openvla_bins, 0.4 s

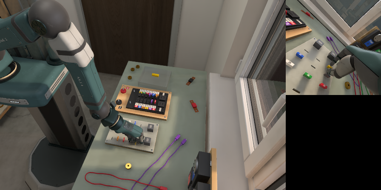R -31 203 907, 9 70 71, 96 13 -25, 5, tips 15 32 124, 16 61 125, 6 44 75. Base. Camera 1533, -1 -68 -73

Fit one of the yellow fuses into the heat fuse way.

128 128 128 128 128 128 0 128 131 128 128 124 128 128 128 128 128 128 128
